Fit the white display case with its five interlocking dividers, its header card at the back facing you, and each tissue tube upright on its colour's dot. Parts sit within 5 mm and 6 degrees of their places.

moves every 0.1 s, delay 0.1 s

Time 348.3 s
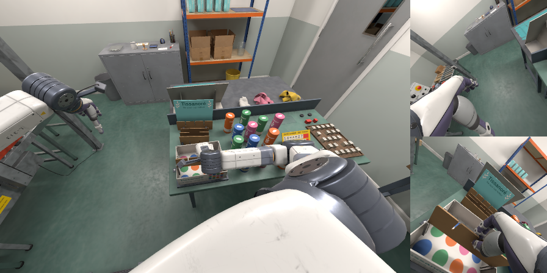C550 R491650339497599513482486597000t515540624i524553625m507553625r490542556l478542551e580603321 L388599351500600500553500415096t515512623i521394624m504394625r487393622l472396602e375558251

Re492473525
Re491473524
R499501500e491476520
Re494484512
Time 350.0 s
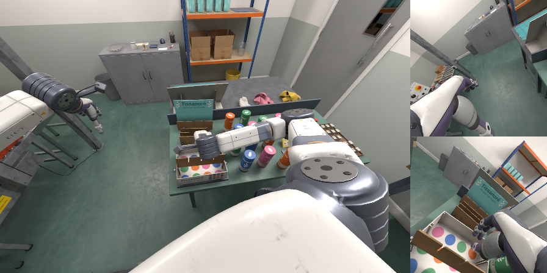C550 R489639354497598518486481597012t516533625i524561626m507560626r490541560l478540554e575586335 L388599351500600500553500415096t515512623i521394624m504394625r487393622l472396602e375558251

R490512557507503500500r500498504e489502504
R491512557508503501500t499500500e486504504
R491512556508503501500l500500502e484504505
R491513556508503501500r500500502
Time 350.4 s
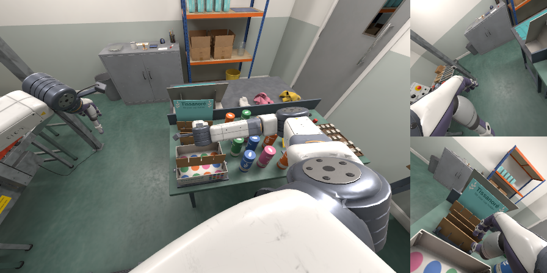C550 R485644377498596528490472595012t515533625i524561626m507561626r490539564l479539558e570587337 L388600351500600500553500415096t515512623i521394624m504394625r487393622l472396602e375559251

R490513556508503501500
R490513557508503501500r500501501
R490513557508503501500r500501501e471508504
R491513556508503501500e467508504
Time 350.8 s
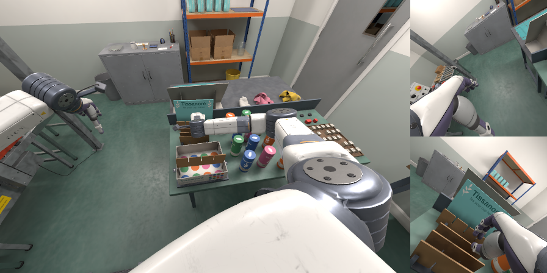C550 R482649400498593537494463593012t515533625i524561626m507561626r490540565l478539559e560590338 L388600351500600500553500415096t515512623i521394624m504394625r487393622l472396602e375558251

R491515552508503501500e465509503
R493519539
R496521525503501500500
R498515512
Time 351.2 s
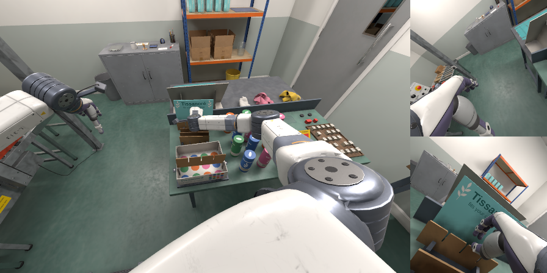C550 R479655419499590544498456590012t515533625i524561626m507561626r490540566l478539559e549593339 L388599351500600500553500415096t515512623i521394624m504394625r487393622l472396602e375558251

R499508504
hold
hold
hold
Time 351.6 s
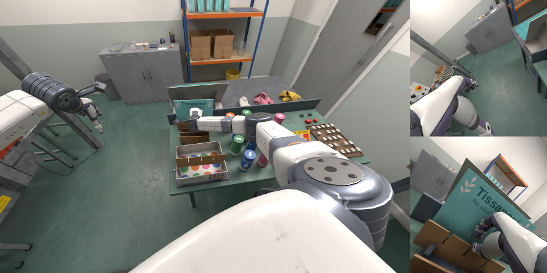C550 R479658421499589545498455589012t515533625i524561626m507561626r490540566l478539559e547595338 L388599351500600500553500415096t515512623i521394624m504394625r487393622l472396602e375558251

R501509499
R502517498
R501522498
R500520499
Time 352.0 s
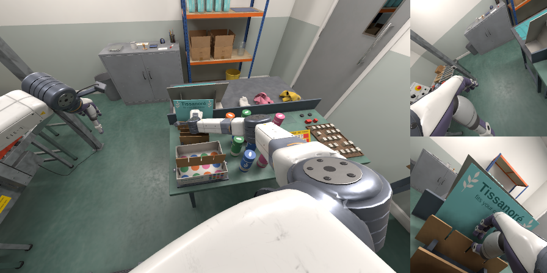C550 R479663421499589545498455589012t515533625i524561626m507561626r490540566l478539559e545597337 L388599351500600500553500415096t515512623i521394624m504394625r487393622l472396602e375558251

R500513500
hold
hold
R500500500t500506500i500494500m499494500
hold
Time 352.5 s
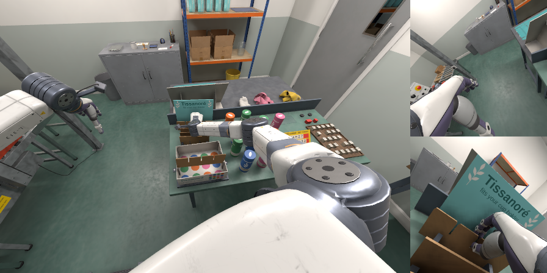C550 R479666421499589545498455589012t515533625i524561626m507560626r490540566l478539559e544599336 L388599351500600500553500415096t515512623i521394624m504394625r487393622l472396602e375558251

Rt500506500i500494500m500494500
Rt500506500i500494500m500494500
Rt501504499i500497499m500498499
R500501500t501508496i499495497m500497497r500500498l501500498
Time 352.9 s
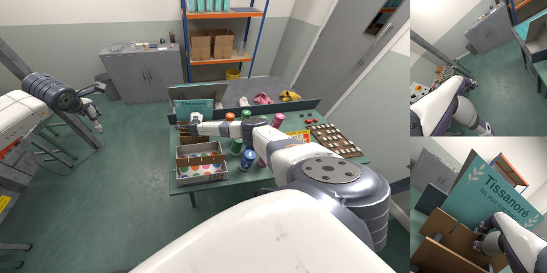C550 R479666421499589545498455589002t515538626i524555627m506554627r490540566l478539559e544599336 L388599351500600500553500415096t515512623i521394624m504394625r487393622l472396602e375558251

Rt502512495i498493496m500497497r500500497
Ri498496497r500500497l501500497
Rt502513496i499495498m499495498r500500497
Rm499494498r500500497l501500498
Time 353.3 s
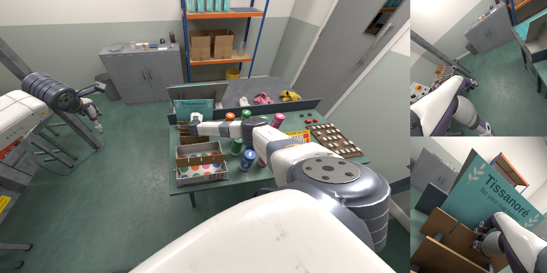C550 R479667421499589545498455589000t515539624i523554625m507554625r490540563l479539557e544599336 L388599351500600500553500415096t515512623i521394624m504394625r487393622l472396602e375558251

Ri499493498r500500497l500500498
hold
Rr500501497l500500498
hold
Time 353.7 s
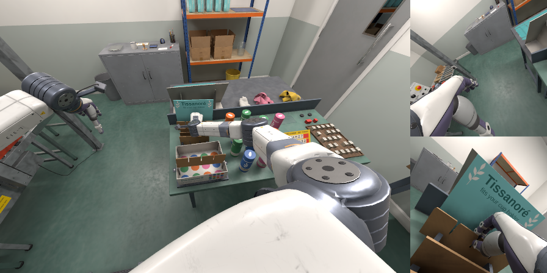C550 R479666421499589545498455589000t515539624i524553626m506554625r490540559l479539554e544599336 L388599351500600500553500415096t515512623i521394624m504394625r487393622l472396602e375558251

R500494500r500501497l500501498
R500483499e508490505
R500473495
R501469489r499501499l500501499
R501463485498499500500
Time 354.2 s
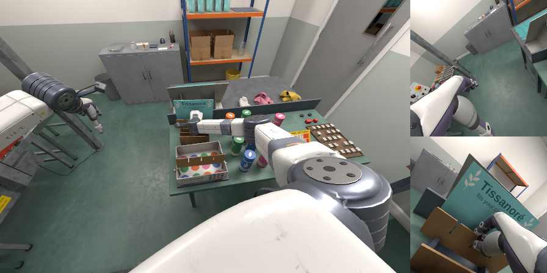C550 R479659419499589545498455589000t515539624i524553626m506553625r490541557l478540552e549595338 L388600351500600500553500415096t515512623i521394624m504394625r487393622l472396602e375558251

R501455484495498500500e525477508
R503458477493497500500r500502499l500501499e526476507
R505471464491497499500
R508486452491497499500
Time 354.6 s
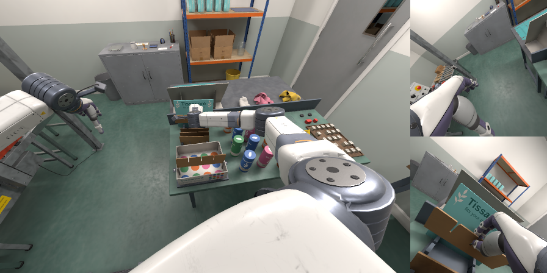C550 R480643411498592539496461592000t515539624i524553625m506553625r490543556l478542551e559587340 L388600351500600500553500415096t515512623i521394624m504394625r487393622l472396602e375558251

R509494447491497499500
R509498445491497499500e523495495
R509499445491497499500e518494496
R509500445492497499500
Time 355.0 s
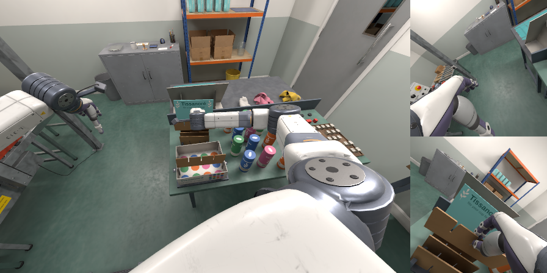C550 R483641389498596528491472595000t515539624i524553625m506553625r490543556l478542551e568585338 L388599351500600500553500415096t515512623i521394624m504394625r487393622l472396602e375558251

R509500444492497499500
R508500444491497499500
R508499446491498499500
R507502454493498499500e507500497
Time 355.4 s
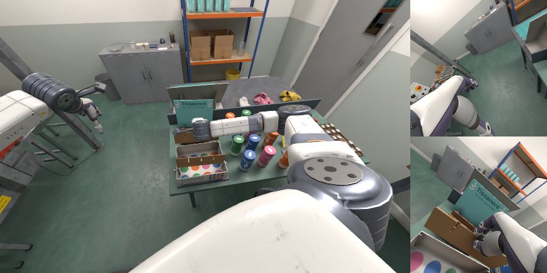C550 R486640367498598518487482598000t515539624i524553625m506553625r490543556l478542551e574585336 L388600351500600500553500415096t515512623i521394624m504394625r487393622l472396602e375558251

R505508467495499499500
R503510481496499500500
R501508492
hold
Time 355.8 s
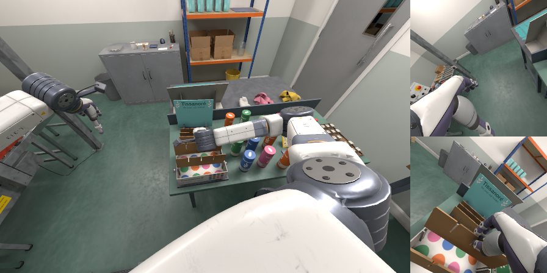C550 R488643355498599511485489598000t515539624i524553625m506553625r490543556l478542551e576586335 L388600351500600500553500415096t515512623i521394624m504394625r487393622l472396602e375558251

hold
hold
hold
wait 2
R500502499503500499500m500496498
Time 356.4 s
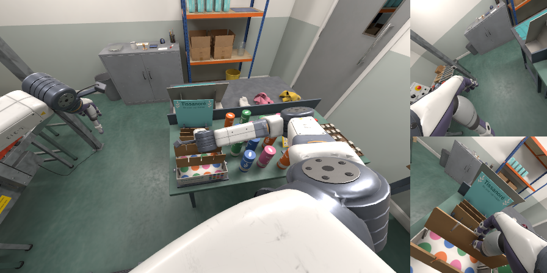C550 R488643355498599511485489598000t515539624i524553625m506553625r490543556l478542551e576586335 L388600351500600500553500415096t515512623i521394624m504394625r487393622l472396602e375558251

R500503499506500499500
R500505498508500498500
R500505499508501499500
R500506498506500499500
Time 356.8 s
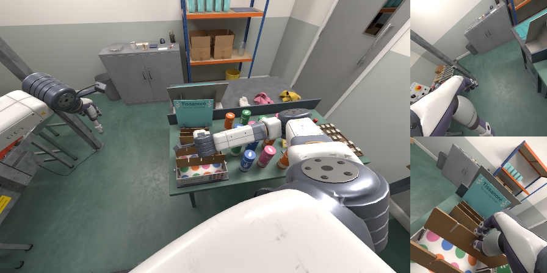C550 R488645355500598520485480597000t515539624i524553625m506553625r490543556l478542551e574588334 L388600351500600500553500415096t515512623i521394624m504394625r487393622l472396602e375558251

R500506500
R500505500
hold
hold
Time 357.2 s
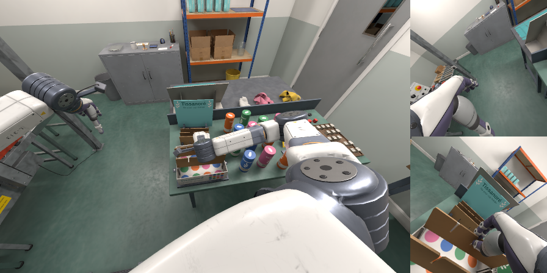C550 R488646355500597523485478596000t515539624i524553625m506553625r490543556l478542551e573590334 L388600351500600500553500415096t515512623i521394624m504394625r487393622l472396602e375558251

hold
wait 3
R500503500
R500505500500501500500
R500507500
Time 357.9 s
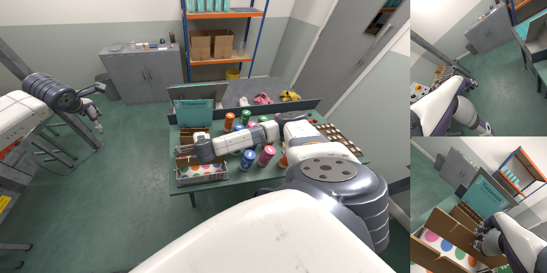C550 R488647355500597523485478596000t515539624i524553625m506553625r490543556l478542551e573590334 L388600351500600500553500415096t515512623i521394624m504394625r487393622l472396602e375558251

R500508500
R499507500
hold
hold
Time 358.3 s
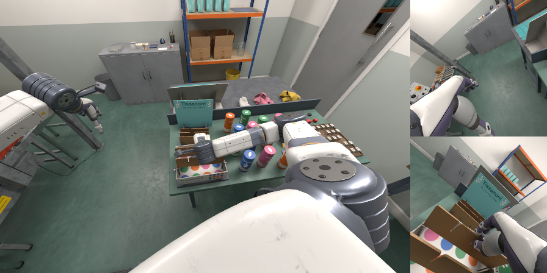C550 R489649355500597523486478596000t514540624i524553625m506553625r490543556l478542551e573591334 L388599351500600500553500415096t515512623i521394624m504394625r487393622l472396602e374558251

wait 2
R498505500t504518494i498492497m499494498r500500501l501500501
R498508500500500500500t505522492i497490496m499492497
R498508499m499491496
Ri497489495r500500499
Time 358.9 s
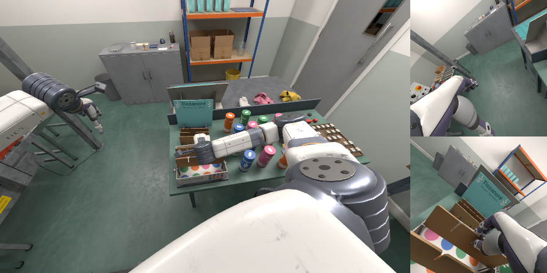C550 R489650355501597523486477596000t514541624i523553626m506554626r490543557l478542551e573592333 L388599351500600500553500415096t515512623i521394624m504394625r487393622l472396602e375558251

R498503500m500490495
hold
hold
hold
R498501500t502511496i499494498m499495498
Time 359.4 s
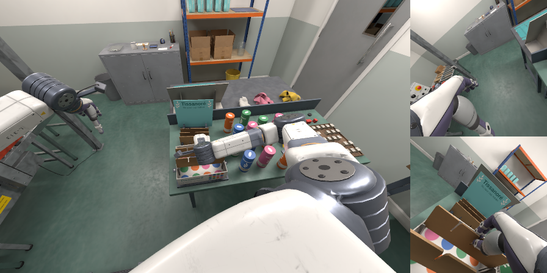C550 R489651355501597523486477596000t514541624i523553626m507554626r490543556l478542551e573592333 L388599351500600500553500415096t515512623i521394624m504394625r487393622l472396602e375558251

R498500500t499500500i499500500m499500500
R498497500t500498500i500502500m500502500
R498492500t500496500i500504500m500504500
R499481500500498500500t501490499i501512500m500510499r500499502l500499501e502489504
R500473500500496499500t501478499i500517499m500520499r500496504l501497503e506483506
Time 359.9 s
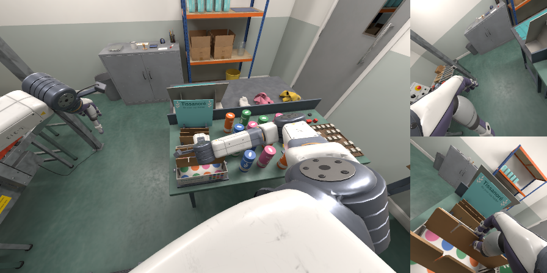C550 R488647355500597523485478596008t514536624i523559626m507559626r490543556l478542552e573590334 L388600351500600500553500415096t515512623i521394624m504394625r487393622l472396602e375558251

R500478500499490499500t501470500i500528500m500527500r500499505l500499503
R500490501498484498500t501475500i500524500m500524500r500499503l500499506
R500498502497480498500r500500502
R500500501497480498500r500500502l501499504
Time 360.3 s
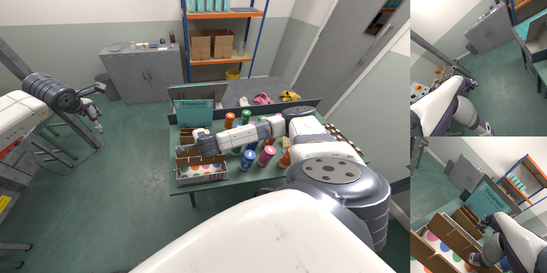C550 R488642355499598520466480592067t515506624i524588626m507588625r490541561l478540557e579583334 L388600351500600500553500415096t515512623i521394624m504394625r487393622l472396602e375558251

R499499501497480498500r500500502
R499499501498480498500r500500502
R499499501498480498500r500500502
R500500501497480498500r500500502
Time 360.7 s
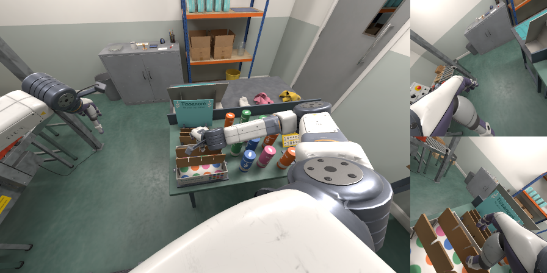C550 R488641355497599517442485580070t515504624i524589625m507589625r490541564l479539559e585578332 L388600351500600500553500415096t515512623i521394624m504394625r487393622l472396602e375558251

R499500502497480498500r500500502
R499500502497480498500
R499500501497480498500
R499499501497480498500e504485501
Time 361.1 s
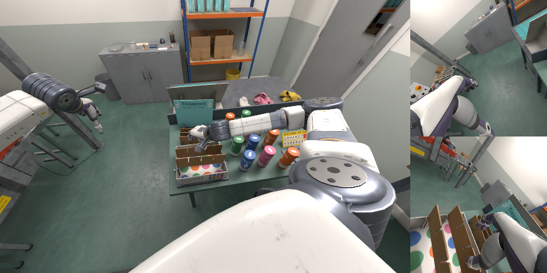C550 R487641355496599511421490561070t515504624i524589625m507589625r490541566l479539559e589573331 L388600351500600500553500415096t515512623i521394624m504394625r487393622l472396602e375558251

R499500501498480498500
R499500502498480498500
R500501501497479498500
R500500501497479498500
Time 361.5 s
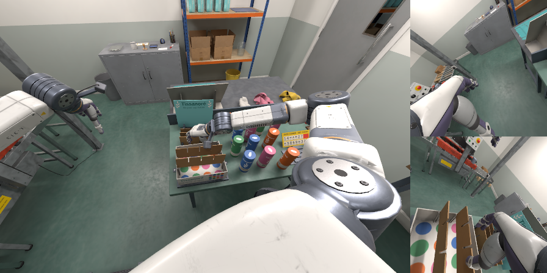C550 R487642356496600507407494537070t515504624i524589625m507589625r490541566l479539559e589568332 L388600351500600500553500415096t515512623i521394624m504394625r487393622l472396602e375558251

R499500501497480498500
R498500501498480498500
R499500501498480497500
R500500501498481498500
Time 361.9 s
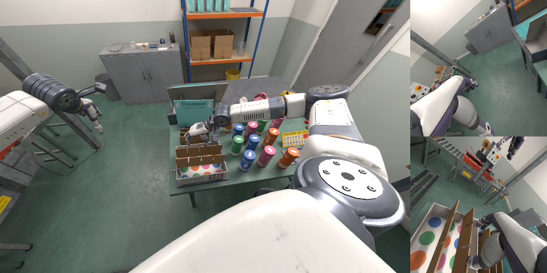C550 R487642356498600503401498510070t515504624i524589625m507589625r490541566l479539559e586565335 L388600351500600500553500415096t515512623i521394624m504394625r487393622l472396602e375559251

R499501500498485498500
R498504500498490499500
R498511499499494499500
R499517500
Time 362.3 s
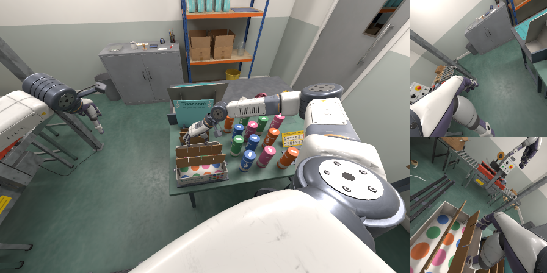C550 R486643356500600500400500495070t515504624i524589625m507589625r490541566l479539559e583567336 L388600351500600500553500415096t515512623i521394624m504394625r487393622l472396602e375558251

R499520500
R500522499e495506502
R500523499e493505503
R500524500
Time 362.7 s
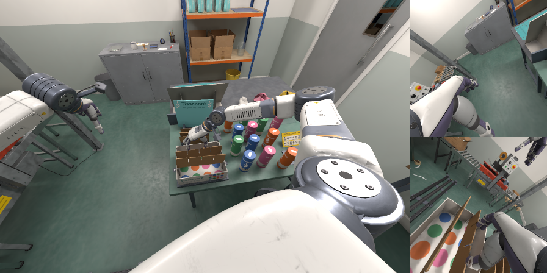C550 R486651356500600501400500494071t515503624i524590625m507589625r490541566l479539559e580569338 L388599351500600500553500415096t515512623i521394624m504394625r487393622l472396602e375558251

R500524500t500501500
R500524499
R500523499i500498500
R500521500t499502501
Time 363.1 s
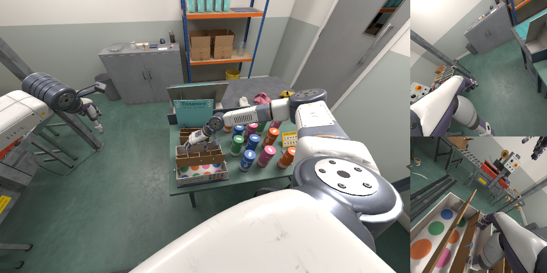C550 R485659356500600500400500494071t515503624i524590625m507589625r490541566l479539559e578573338 L388599351500600500553500415096t515512623i521394624m504394625r487393622l472396602e375558251

R500515500
Rt500503501
hold
Rt500502500m500499500
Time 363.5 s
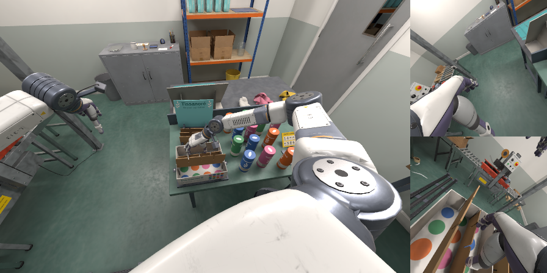C550 R485661356500600501400500494071t515502625i524588625m507589625r490541566l479539559e577574339 L388599352500600500553500415096t515512623i521394624m504394625r487393622l472396602e375558252

Rt500506500i500497500m500497500r500500499l500500499
Rt500512500i500495500m500494499r500500497l500500497
Rt500515500i499494500m500494499l501500497
Rt500512501i500495501m500498500r500500497
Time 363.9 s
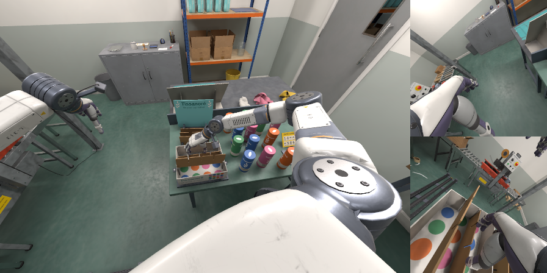C550 R485661356500600501400500494064t515506625i524586625m507584624r490541563l479539557e577574338 L388599351500600500553500415096t515512623i521394624m504394625r487393622l472396602e375558252

Rt501507500i500499500m500502500r500500497l501501498
R501502499t501501500i500502500m500504501l500500498
R501492499t501499500i500503500r500501498l500501498
R501476499t501497500
